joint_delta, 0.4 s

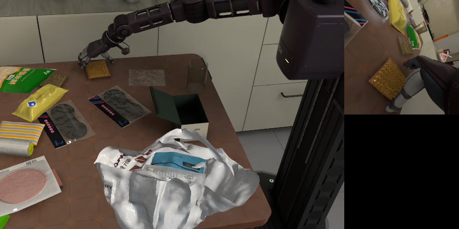R joints 69 31 -84 31 73 -33 -9, 685 -344 810, 6 -28 -96, 98 20 0, 81, tips 12 -18 99, 17 94 102, 3 98 101, -11 98 97, -23 95 81. Torso joints 651. Base. Camera 631 995 1720, -14 -74 -65, -99 13 6

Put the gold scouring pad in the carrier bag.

R483451532397545522406500t501499500i500503497m500499500r500500500l500500500 B500500500
